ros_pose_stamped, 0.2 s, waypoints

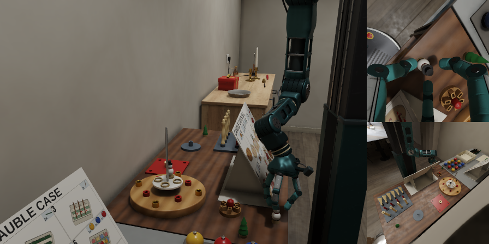R 155 272 65, 14 34 -93, 98 9 18, 42, tips 0 -29 153, 26 15 152, -25 15 152. Base. Camera 341 1203 612, 11 -95 -29, -99 -11 -1
pose: {position: {x: 0.1548, y: 0.2721, z: 0.0645}, orientation: {x: -0.649, y: -0.737, z: -0.178, w: 0.061}}
gripper: {position: 0.0421}
thumb: {thumb_x: 0.0000, thumb_y: -0.0289, thumb_z: 0.1527}
index: {index_x: 0.0258, index_y: 0.0149, index_z: 0.1524}
middle: {middle_x: -0.0255, middle_y: 0.0147, middle_z: 0.1523}
base: {forward: 0.0000, left: 0.0000, turn_left: 0.000}

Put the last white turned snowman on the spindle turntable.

pose: {position: {x: 0.1559, y: 0.2722, z: 0.0385}, orientation: {x: -0.649, y: -0.737, z: -0.181, w: 0.058}}
gripper: {position: 0.0347}
thumb: {thumb_x: 0.0000, thumb_y: -0.0239, thumb_z: 0.1527}
index: {index_x: 0.0218, index_y: 0.0129, index_z: 0.1524}
middle: {middle_x: -0.0215, middle_y: 0.0127, middle_z: 0.1523}
